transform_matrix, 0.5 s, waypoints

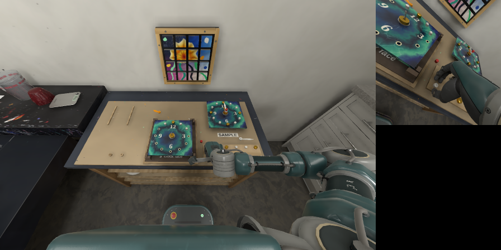R 369 -104 837, -1 0 -100, 100 0 -1, 22, tips 15 29 124, 24 66 125, 6 65 125, -10 40 66, -21 39 60. Base. Head 0 54. Camera 126 -4 1441, 59 0 -81, 0 -100 0
matrix: -0.001 1.000 -0.005 0.369 1.000 0.001 0.002 -0.104 0.002 -0.005 -1.000 0.837; gripper: 0.022; thumb: 0.015 0.029 0.124; index: 0.024 0.066 0.125; middle: 0.006 0.065 0.125; ring: -0.010 0.040 0.066; little: -0.021 0.039 0.060
base: 0.000 0.000 0.000
head: 0.002 0.942

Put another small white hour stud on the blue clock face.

matrix: -0.001 1.000 -0.005 0.369 1.000 0.001 0.002 -0.104 0.002 -0.005 -1.000 0.835; gripper: 0.013; index: 0.024 0.065 0.126; middle: 0.006 0.064 0.126
head: 0.001 0.941
